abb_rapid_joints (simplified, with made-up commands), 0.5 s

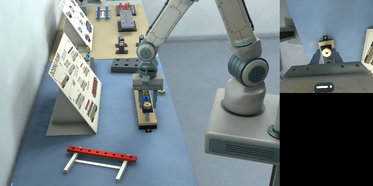R joints -34 18 -20 132 14 32 77, 406 104 101, 0 2 -100, 96 28 1, 40. Torso joints 501. Base. Camera 64 1327 844, 26 -84 -48, -96 -29 -1
MoveAbsJ [-34.0,17.8,-20.1,131.8,13.6,31.8,76.8], v10, fine, tool0;
g_MoveTo 40.1;
Set_torso [500.8];
Set_base [0.0,0.0,0.0];

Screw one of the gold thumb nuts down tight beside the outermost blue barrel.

MoveAbsJ [-20.1,17.3,-4.8,131.1,5.0,32.5,19.6], v150, fine, tool0;
